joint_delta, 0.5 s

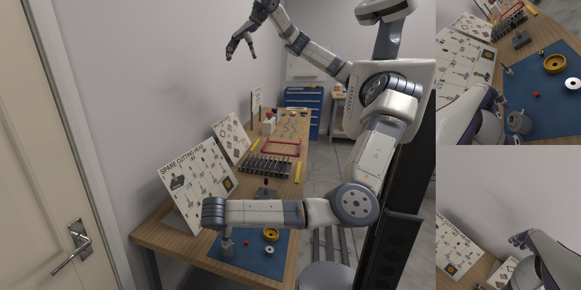R joints 122 12 -77 74 -99 100 -119, 564 3 648, 0 0 -100, 100 0 0, 96, tips 15 -12 123, 21 106 124, 4 106 125, -13 107 122, -28 104 102. L joints 21 45 -7 63 81 -87 -90, 494 449 74, 0 0 -100, -27 96 0, 32, tips 15 -14 125, 15 -80 125, 6 -43 74, -10 -40 66, -21 -39 60. Torso joints 900. Camera 292 946 630, 37 -85 -37, -93 -37 -5

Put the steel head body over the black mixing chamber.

R500500500499500500499500 L505486492470491515477500t500500500i500500500m500500500r500500500l500500500
